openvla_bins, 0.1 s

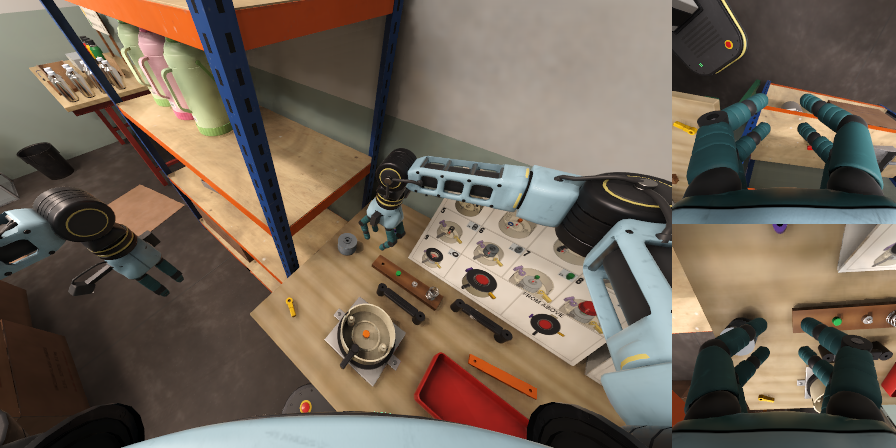R 119 35 622, -2 65 76, 72 53 -44, 34, tips 19 -25 131, 19 25 131, -19 25 131, -19 -25 131. L -386 125 508, 0 63 77, -87 -37 31, 32, tips 19 24 131, 19 -24 131, -19 -24 131, -19 24 131. Base. Camera 597, 0 -64 -77

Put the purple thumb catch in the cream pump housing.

139 121 141 127 132 133 77 128 128 128 128 128 128 128 128 128 128 128 128 128 128 128 128 128 128 73 128 128 128 128 128 128 128 128 128 128 128 128 128 128 128
